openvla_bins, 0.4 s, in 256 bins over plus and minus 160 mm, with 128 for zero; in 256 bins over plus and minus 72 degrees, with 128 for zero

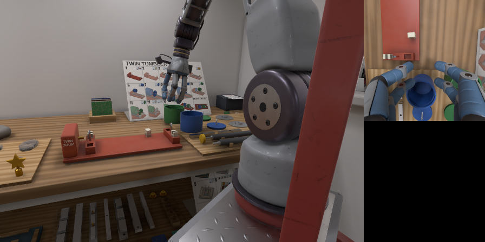R -38 -88 819, -22 96 16, -40 -24 89, 39, tips 18 -27 146, 18 27 147, -18 27 147, -18 -27 147. Base. Camera 290, 3 -96 -28

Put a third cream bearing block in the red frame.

87 185 95 140 128 107 78 128 128 128 128 128 128 128 128 128 128 128 128 128 128 128
